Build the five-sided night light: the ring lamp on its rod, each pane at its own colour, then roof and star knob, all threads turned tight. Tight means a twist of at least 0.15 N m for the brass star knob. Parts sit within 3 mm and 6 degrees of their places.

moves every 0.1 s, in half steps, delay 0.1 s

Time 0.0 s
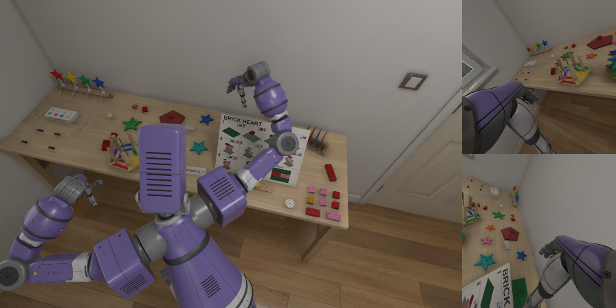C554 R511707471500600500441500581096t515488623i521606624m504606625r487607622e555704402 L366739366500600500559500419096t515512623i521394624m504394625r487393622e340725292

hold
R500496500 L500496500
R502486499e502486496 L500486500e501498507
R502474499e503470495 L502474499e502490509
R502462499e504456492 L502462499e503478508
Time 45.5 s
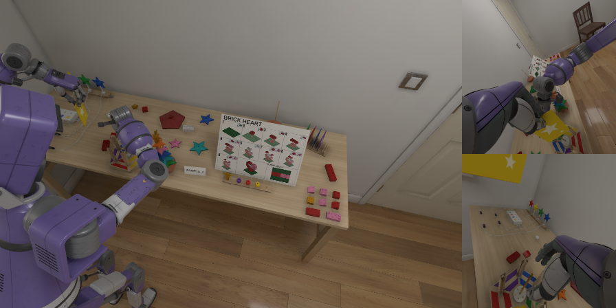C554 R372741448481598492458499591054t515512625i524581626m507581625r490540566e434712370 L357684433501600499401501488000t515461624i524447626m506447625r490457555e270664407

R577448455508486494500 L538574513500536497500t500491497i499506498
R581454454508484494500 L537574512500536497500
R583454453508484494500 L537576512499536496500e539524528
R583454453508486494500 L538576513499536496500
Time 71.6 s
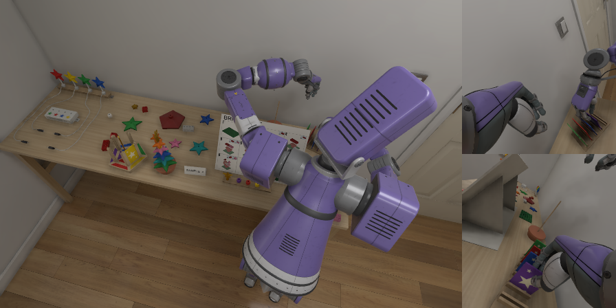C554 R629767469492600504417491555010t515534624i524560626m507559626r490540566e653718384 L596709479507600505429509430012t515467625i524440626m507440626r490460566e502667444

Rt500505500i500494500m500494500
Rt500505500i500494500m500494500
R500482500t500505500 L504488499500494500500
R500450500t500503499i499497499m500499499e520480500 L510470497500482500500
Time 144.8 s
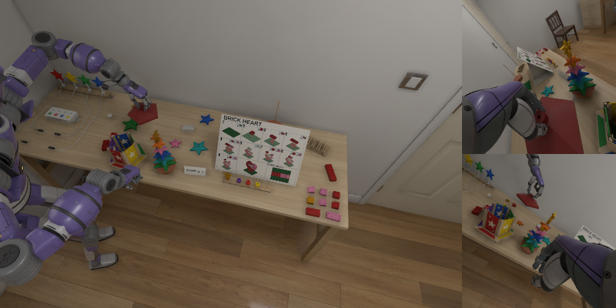C554 R406738376500600500534500594012t515534624i524561625m506560625r490540566e368681286 L393736484500600500403500524019t515470624i524436625m506436625r490457556e300672512

L461468444498538501500
L461474444498536501500e492492499
L463482446498536501500
L463494446498536501500t501482494
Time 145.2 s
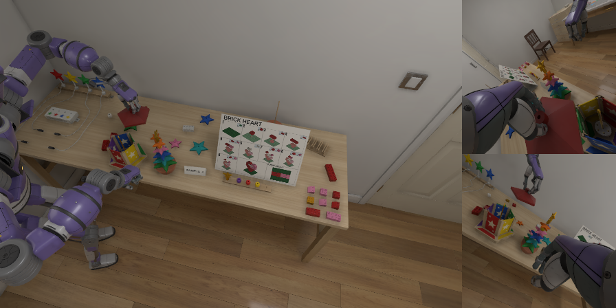C554 R406738376500600500534500594012t515534624i524561625m506560625r490540566e368681286 L384729471501600500414500551019t515470624i524436625m506436625r490457556e296671512

L461502444498538501500
L463508446500538500500
L463512446500538500500
L464516447500536500500
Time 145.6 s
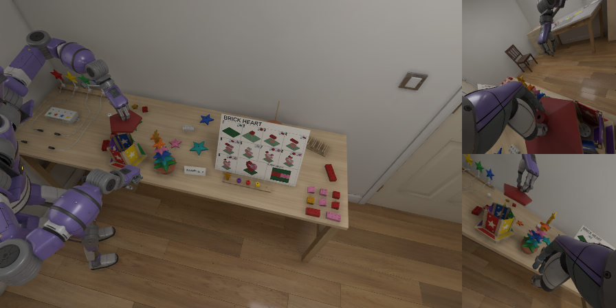C554 R406738376500600500534500594012t515534624i524561625m506560625r490540566e368681286 L376729459500600500432500573019t515470624i524436625m506436625r490457556e296672512

L466520450498532501500e514502499
L472526461500526503500
L484530477500516500500
L493530491
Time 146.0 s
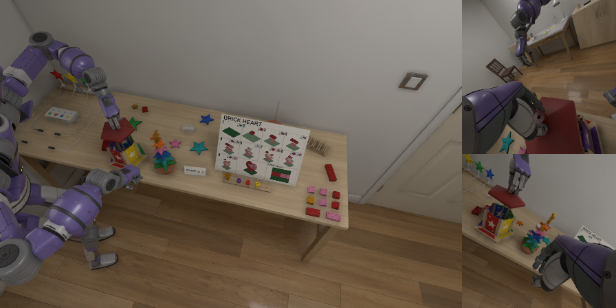C554 R406738376500600500534500594012t515534624i524561625m506560625r490540566e368681286 L370733451500600500447500585019t515470624i524436625m506436625r490457556e298672512

L498516497
L500506500
hold
L500500500
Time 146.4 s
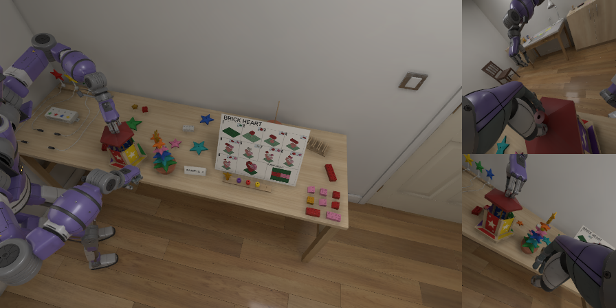C554 R406738376500600500534500594012t515534624i524561625m506560625r490540566e368681286 L369737449500600500450500586019t515470624i524436625m506436625r490457556e299674512

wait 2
L500500503498504501500
L500502503494508499500
L501506504
L500510503497504500500
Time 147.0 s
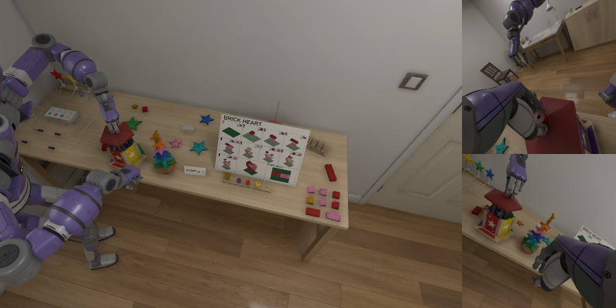C554 R406738376500600500534500594012t515534624i524561625m506560625r490540566e368681286 L369737449500600498452502588019t515470624i524436625m506436625r490457556e299675512

L500510500
L500512500500500500500
L500512500
L500512500
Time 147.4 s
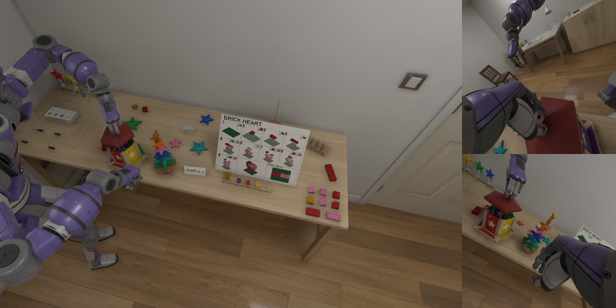C554 R406738376500600500534500594012t515534624i524561625m506560625r490540566e368681286 L369739450500600497453503588019t515470624i524436625m506436625r490457556e299676512

L500512500
L500512500
L500512500
L500510500
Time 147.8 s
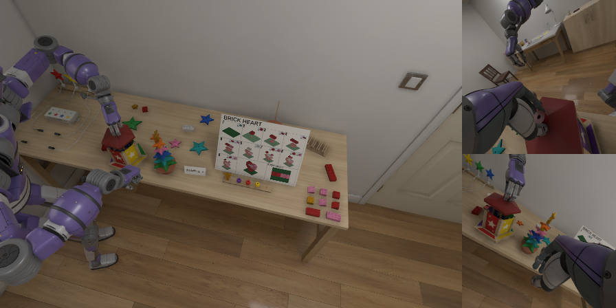C554 R406738376500600500534500594012t515534624i524561625m506560625r490540566e368681286 L369742450500600497453503588019t515470624i524436625m506436625r490457556e299677512

hold
hold
hold
L500516500
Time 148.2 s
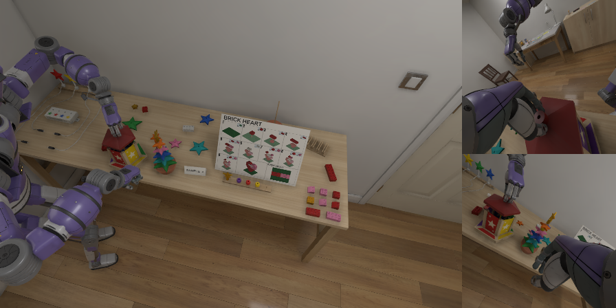C554 R406738376500600500534500594012t515534624i524561625m506560625r490540566e368681286 L369743450500600497453503588019t515470624i524436625m506436625r490457556e300678512

L500532500e509506498
L500542500e513506497
L500538500e507512499
L500530500e503514500
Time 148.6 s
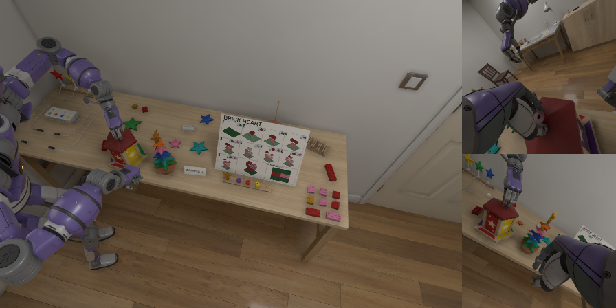C554 R406738376500600500534500594012t515534624i524561625m506560625r490540566e368681286 L369750450500600497453503588019t515470624i524436625m506436625r490457556e301679512

L498522501e506508498
L500512500
L500504500
hold
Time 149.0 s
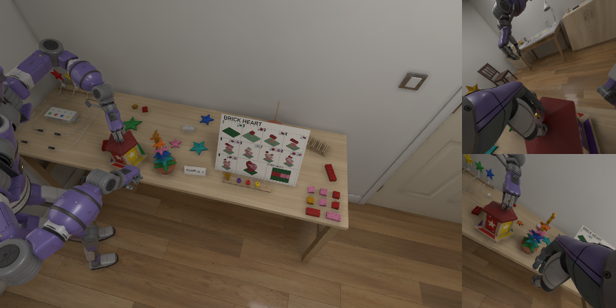C554 R406738376500600500534500594012t515534624i524561625m506560625r490540566e368681286 L369754450501600497453503588020t515471624i524435625m506436625r490457556e302681512

hold
Lt500491498i499505499m500504499
Lt500501500i500501500m500501500
Li500499500m500499500
Lt500501500i500498500m500498500
Lt500501500i500497500m500497500
Lt500502500i500497500m500497500
Lt500509500i500492500m500491500r500501504
Lt500511500i500491500m500490500r500501505
Lr500501505
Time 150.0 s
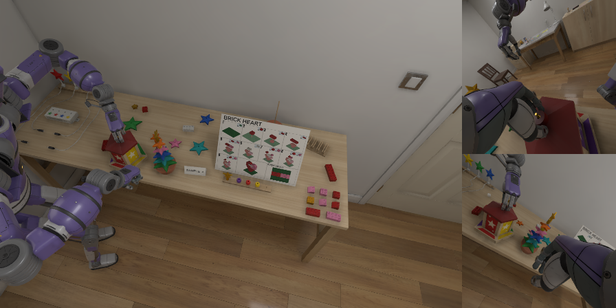C554 R406738376500600500534500594012t515534624i524561625m506560625r490540566e368681286 L369754450500600497453503588029t514475624i524430625m506431625r490458557e302681512

Lr500501505
Lt501501500r500501505
hold
hold
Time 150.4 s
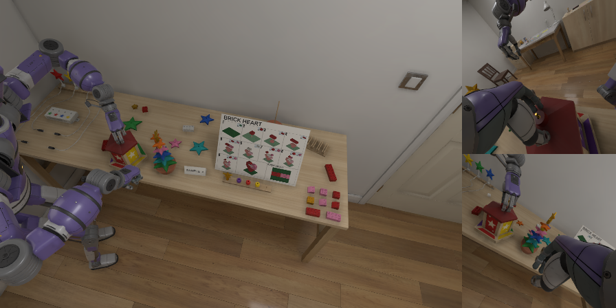C554 R406738376500600500534500594012t515534624i524561625m506560625r490540566e368681286 L369754450500600497453503588045t515484624i524423626m506423625r490459564e302681512

hold
L500480500
L500446500r500500501
L499418506500496500500
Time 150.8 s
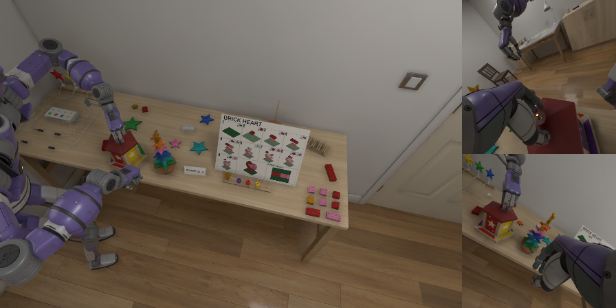C554 R406738376500600500534500594012t515534624i524561625m506560625r490540566e368681286 L369751450500600497453503588045t515484624i524423626m506423625r490459565e302680512

L496408518500492500500
L494432538500482500500
L490480561501470502500e441494508
L486522577500462503500
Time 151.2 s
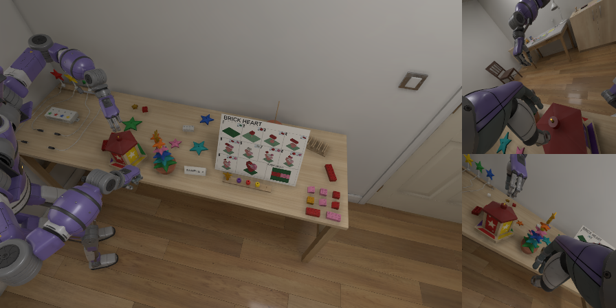C554 R406738376500600500534500594012t515534624i524561625m506560625r490540566e368681286 L368735455501600497445503584045t515484624i524423626m506423625r490459566e294676513

L486538579500460500500
L486542579500460500500
L486542579501460502500
L488542578501460502500
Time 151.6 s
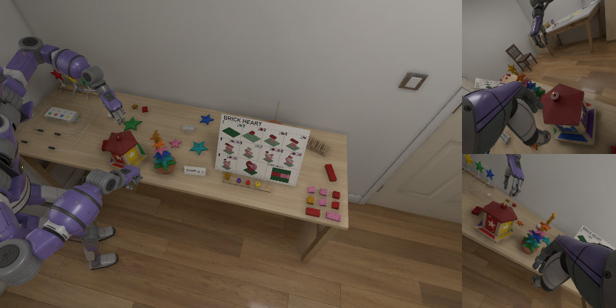C554 R406738376500600500534500594012t515534624i524561625m506560625r490540566e368681286 L365744474501600497421502561045t515484624i524423626m506423625r490459566e278681514

L488542578503460500500
L486544579503460500500
L486544579500460500500
L485542578500462500500
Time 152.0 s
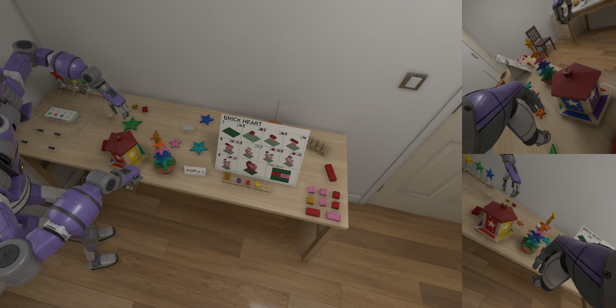C554 R406738376500600500534500594012t515534624i524561625m506560625r490540566e368681286 L362752489501600498408501540045t515484624i524423626m506423625r490459566e271683513

L485542578501462502500
L486542579503460500500
L488540578503460500500
L486542579501460502500
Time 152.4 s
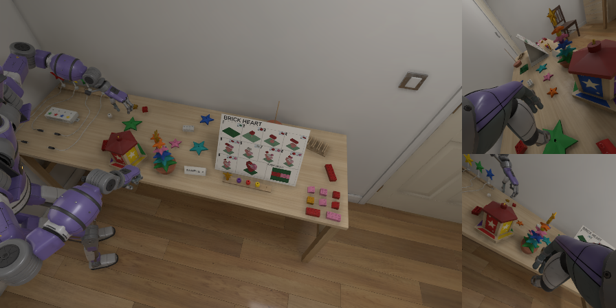C554 R406738376500600500534500594012t515534624i524561625m506560625r490540566e368681286 L359762507501600499400501508045t515484624i524423626m506423625r490459566e266685512

L488542578500462500500
L488542578502462499500
L486542579503460500500
L486542579501460502500
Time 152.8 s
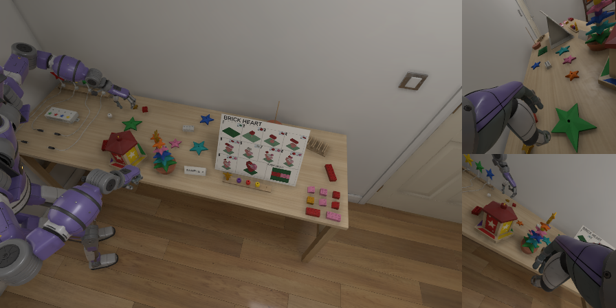C554 R406738376500600500534500594012t515534624i524561625m506560625r490540566e368681286 L356771524501600499402500480045t515484624i524423626m506423625r490459566e268686512

L486540579501460502500
L488540578502460499500
L488538575502462499500
L490532561501470502500
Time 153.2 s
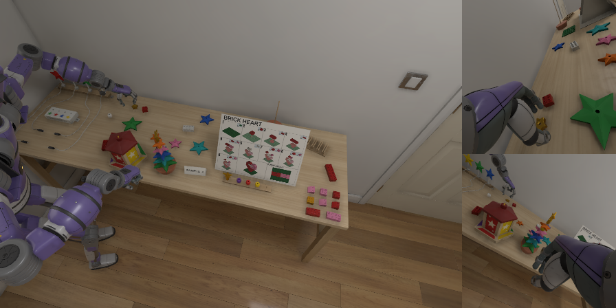C554 R406738376500600500534500594012t515534624i524561625m506560625r490540566e368681286 L353780540501600499411500453045t515484624i524423626m506423625r490459566e273688513

L493524546501476502500e528504503
L497514528502484499500
L500506516502492499500
L498504507
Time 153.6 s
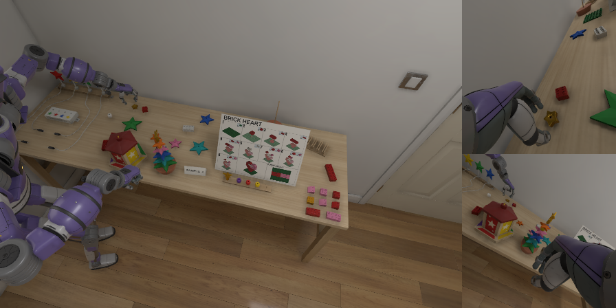C554 R406738376500600500534500594012t515534624i524561625m506560625r490540566e368681286 L352783547501600500418500443045t515484624i524423626m506423625r490459566e276689513

hold
hold
hold
L512512493
L523524490
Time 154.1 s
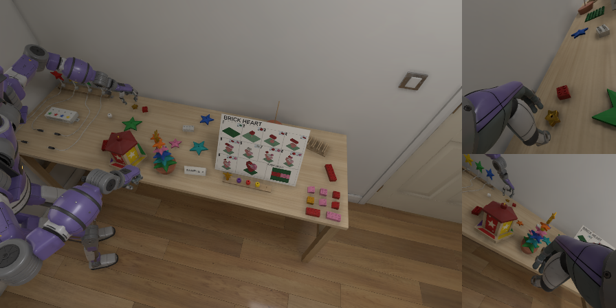C554 R406738376500600500534500594012t515534624i524561625m506560625r490540566e368681286 L352783547500600500418500443045t515484624i524423626m506423625r490459566e278689514

L523532490
L513532495
L504528499
L500522500
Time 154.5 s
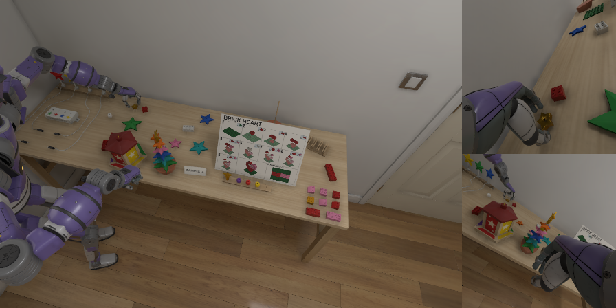C554 R406738376500600500534500594012t515534624i524561625m506560625r490540566e368681286 L356789545500600500418500443045t515484624i524423626m506423625r490459566e283692513

L500512500500500500500
hold
Li499499500
hold
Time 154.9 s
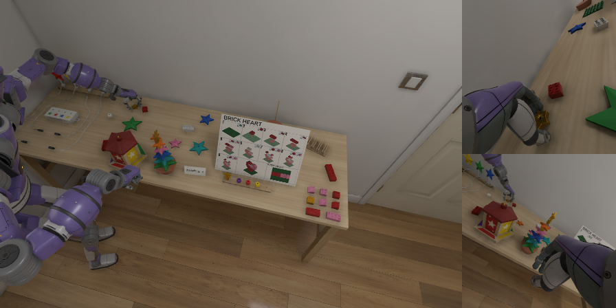C554 R406738376500600500534500594012t515534624i524561625m506560625r490540566e368681286 L356792545500600500418500443046t515484624i524423625m506423625r490459566e284694513

Rt500503500i500497500m500497500 Lt500497500i500503500m500503500
Rt500505500i500495500m500495500 Lt500491500i500509500m500508500
Ri500495500m500495500 Lt500488500i500512500m500512500
Rt500505500i500494500m500495500 Lt500488500i500513500m500512500
Rt500504500i500494500m500495500 Lt500489500i500506500m500510500
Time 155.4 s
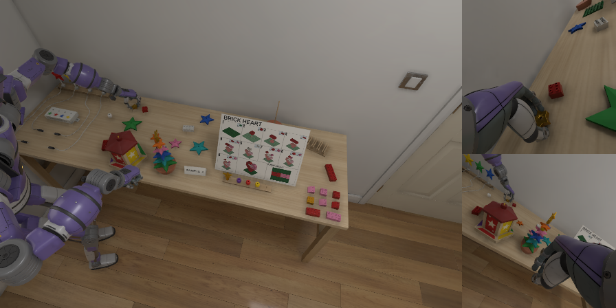C554 R406738376500600500534500594001t515539624i524555626m506555625r490540566e368681286 L356792545500600500418500443025t515474625i524434626m506434625r490459566e284694513

Rt500504500m500495500 Lt500499500i500504500m500505500
Rt500503499i499497499m500498499 Lt500496499i499503499m500501499
Rt500509497i498495498m499496498r500500499 Lt501490497i499507498m500503498r500500497
Rt501515494i498492497m499493496r500500497 Lt501483495i498509497m500506497
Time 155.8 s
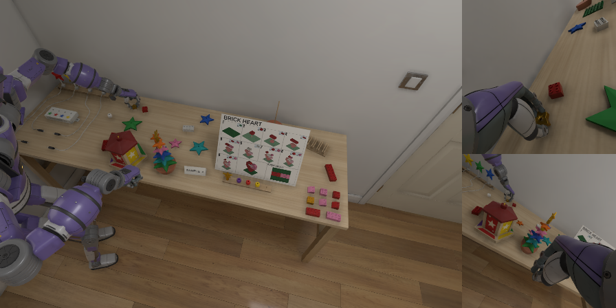C554 R406738376500600500534500594000t515542624i524551625m506551625r490540566e368681286 L356792545500600500418500443021t515473625i524436626m506437625r490459566e284693513

Rt501507498i499496499m500497499 Lt502482494r500500497
Rt501503499i499498499m500499499r500500497 Lt502482495i498511497m500508497r500500497
Ri499498499r500500497 Lt502483495r500500497
Rm500498499 Lr500500497
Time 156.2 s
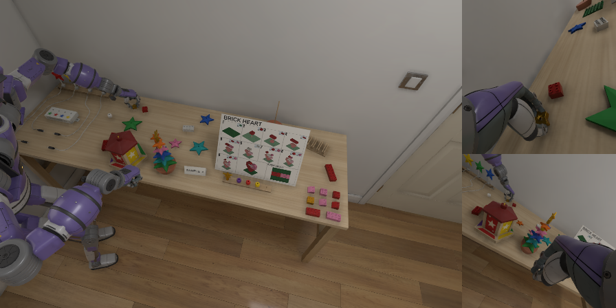C554 R406738376500600500534500594000t515542624i524551625m506551625r490540562e368681286 L356792545500600500418500443019t515471624i524437626m506438625r490459562e284694513

Rt500504499m500498500r500501498 Lr500500497
hold
Rr500501500 Lr500499497
hold
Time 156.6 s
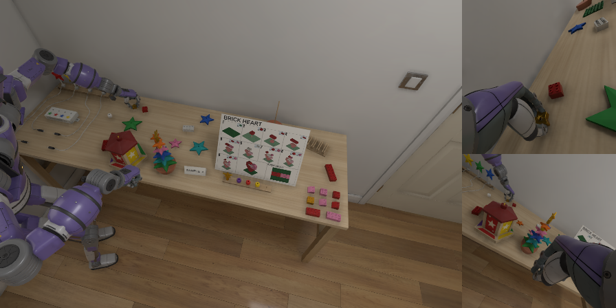C554 R406738376500600500534500594000t515542624i524551625m506551625r490541560e368681286 L356792545500600500418500443019t515471624i524437626m506438625r490459558e284694513

hold
Lr500499499
hold
R498500504502500499500 L502496499
R485504520510496497500 L502470493501502502500
R472508539520494497500 L504440482500506500500
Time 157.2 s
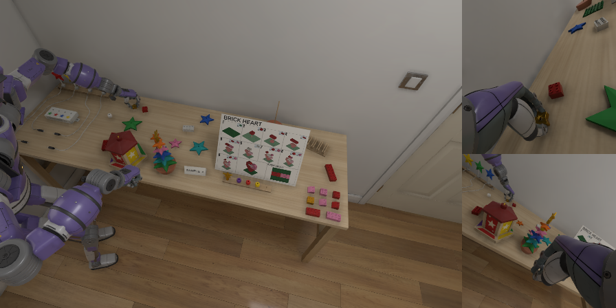C554 R406738376501600501534499594000t515542624i524551625m506551625r490541560e368682286 L356791545500600500418500443019t515471624i524437626m506438625r490458556e283692513

R461512554529492495500 L506428452500516500500
R455514563531490494500 L511432426498526501500
R452514565533490494500 L514442408498534501500
R455514566533490494500 L513452403500536500500
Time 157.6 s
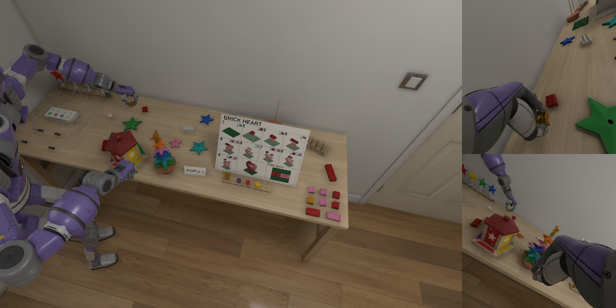C554 R397740389504598521527479594000t515542624i524551625m506551625r490541560e368686287 L358777534500600500411500454019t515471624i524437626m506438625r490458556e273687513

R455514566535490493500 L514456398500536500500
R455514566535488493500 L514456401497536500500
R450516567535488493500 L514454398497536500500
R452516565533490494500 L515456402500536500500
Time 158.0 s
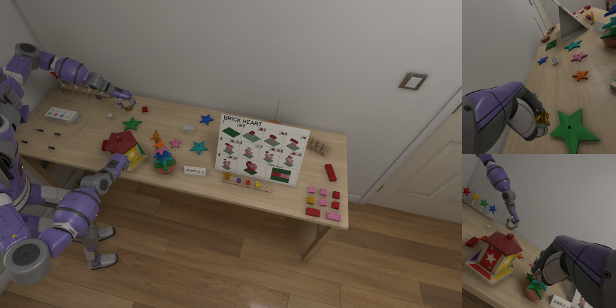C554 R389743402505591542520458589000t515542624i524551625m506551625r490541560e370692289 L360769516500600500403500476019t515471624i524437626m506438625r490458556e270686513

R453516567533490494500 L514456401500536500500
R456518567535490493500 L514454398498536501500e515488506
R456518564535490493500 L514456398498536501500
R455518563533490494500 L515456402498536501500
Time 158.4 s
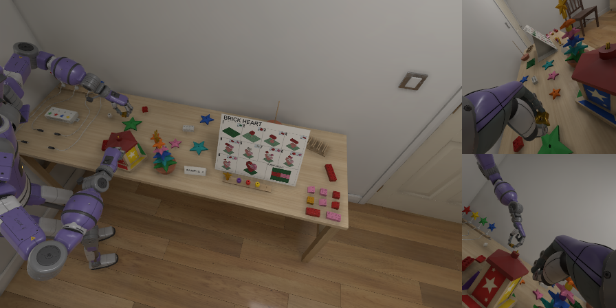C554 R379745417505577563511437577000t515542624i524551625m506551625r490541560e369712295 L363759494500600501400500502019t515471624i524437626m506438625r490458556e271685513

R457522562531490494500 L514456401497536500500
R463526557528492493500 L514454401499536498500
R476530537518496496500 L514456401500536500500e554482504
R486530518509498498500 L515458402500534500500e562476502
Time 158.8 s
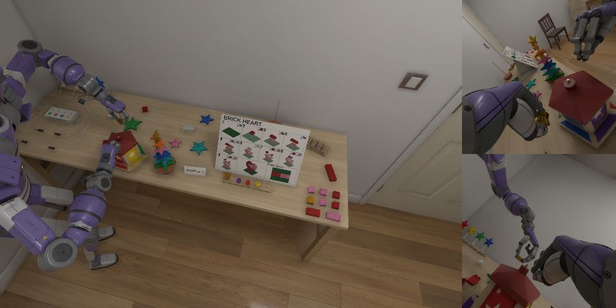C554 R370749431503561579503421561000t515542624i524551625m506551625r490541560e363731305 L366750473500600500404500528019t515471624i524437626m506438625r490458556e278683514

R495522507504498499500 L515462405498534501500e566476500
R500512503 L511470410498532501500t503483495r499499499e569478494
L508494438500522500500e553486494
L504516469499510498500
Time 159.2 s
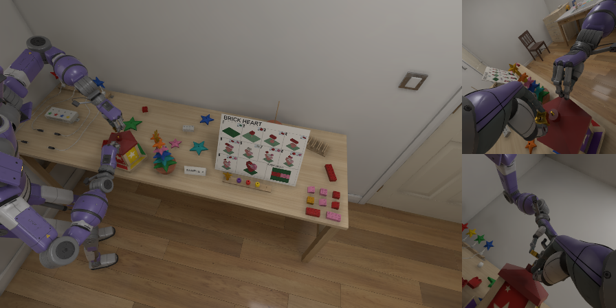C554 R369753433502557582501418557000t515542624i524551625m506551625r490541560e361735308 L368742454500600501414500551019t515471624i524437626m506438625r490457556e292678513

L501518489497504500500
L500508497
hold
hold
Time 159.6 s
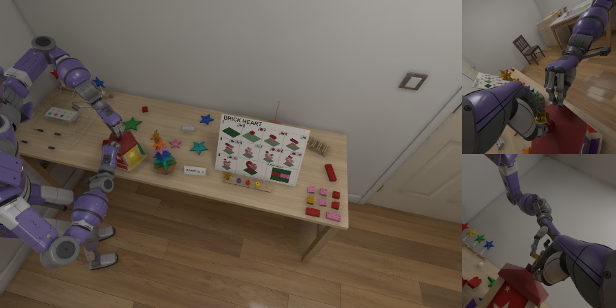C554 R369753433502557582501418557000t515542624i524551625m506551625r490541560e361735308 L369744449500600500416500555019t515471624i524437626m506438625r489457555e296678513

L500502500
L500502497
L499504496502500499500
L500506497
L499510498
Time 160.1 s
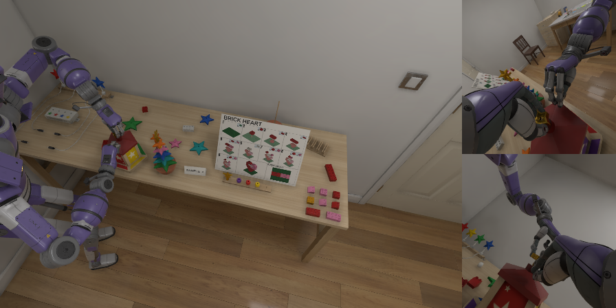C554 R369753433502557582501418557000t515542624i524551625m506551625r490541560e361735308 L369745449500600500416500555019t515471624i524437626m506438625r489457555e297678513

L500512500
L500512500
L500500500
hold
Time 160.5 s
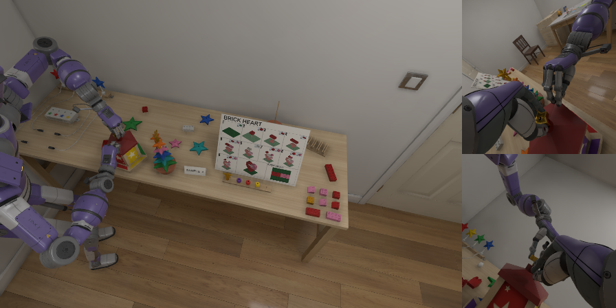C554 R368753433502557582501418557000t515542624i524551625m506551625r490541560e361735308 L369747449501600500416501555019t516471624i524437626m506438625r489457555e297679513

hold
hold
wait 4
L498502504
L497502502
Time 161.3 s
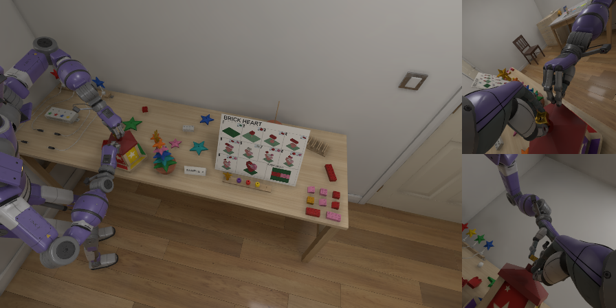C554 R369753433502557582501418557000t515542624i524551625m506551625r490541560e361735308 L369746449501600500416500555019t516471624i524437626m506438625r489457555e297679513

L496504501
L498504497
hold
L499502496
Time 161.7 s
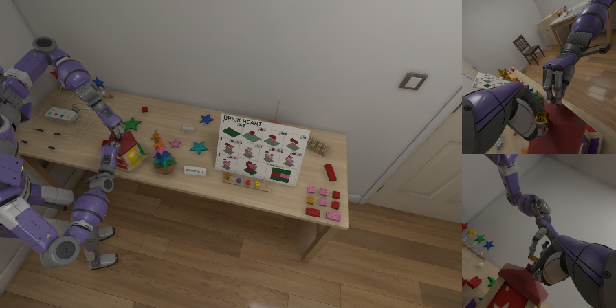C554 R369753433502557582501418557000t515542624i524551625m506551625r490541560e361735308 L368746449501600500416500555019t515471624i524437626m506438625r489457555e296679513

L501502494
L503504495
L505502496
L504502499
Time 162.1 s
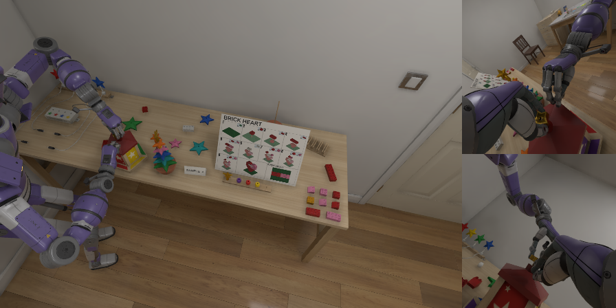C554 R368753433502557582501418557000t515542624i524551625m506551625r490541560e361735308 L369746448501600500416500555019t516472624i524437626m506438625r489457555e297679513

L506502501
L505502503
L504502505
L502502506
